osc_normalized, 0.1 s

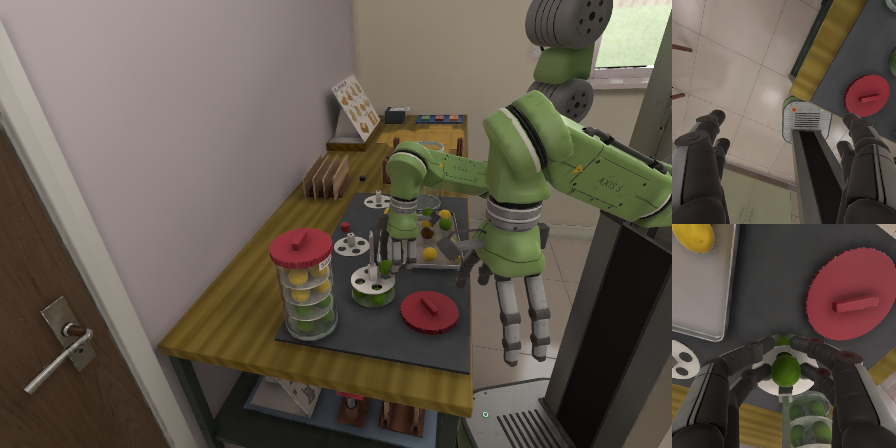R 454 -124 92, 12 0 -99, -5 100 0, 14, tips 18 -17 145, 18 14 144, -18 26 146, -18 -22 146. L 403 222 246, 0 0 -100, 0 -100 0, 126, tips 18 74 147, 18 -74 147, -18 -74 147, -18 74 147. Base. Camera 646 591 632, -7 -87 -50, -99 13 -8

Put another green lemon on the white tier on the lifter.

[0.007, 0.001, -0.024, 0.000, 0.000, 0.000, 0.78, 0.000, 0.000, 0.000, 0.000, 0.000, 0.000, 0.000, 0.000, 0.000, 0.000, 0.000, 0.000, 0.000, 0.000, 0.000, 0.000, 0.000, 0.000, -1.00, 0.000, 0.000, 0.000, 0.000, 0.000, 0.000, 0.000, 0.000, 0.000, 0.000, 0.000, 0.000, 0.000, 0.000, 0.000]
